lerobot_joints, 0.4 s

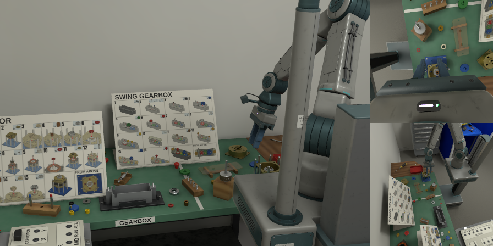R joints 41 30 52 133 -16 27 -73, 411 80 180, -2 27 -96, 100 6 0, 30. Torso joints 598. Base. Camera -1068 590 846, 92 -16 -36, -17 -99 2
{"j1.pos": 41.0, "j2.pos": 29.7, "j3.pos": 51.5, "j4.pos": 133.4, "j5.pos": -16.3, "j6.pos": 27.4, "j7.pos": -72.7, "grip.pos": 27, "t1.pos": 598.2, "forward.pos": 0.0, "left.pos": 0.0, "turn_left.pos": 0.0}

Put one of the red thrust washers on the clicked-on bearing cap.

{"j1.pos": 11.6, "j2.pos": 26.9, "j3.pos": 41.4, "j4.pos": 133.5, "j5.pos": -19.2, "j6.pos": 23.2, "j7.pos": -50.5, "grip.pos": 27, "t1.pos": 598.2, "forward.pos": -0.1, "left.pos": 0.0, "turn_left.pos": 0.0}
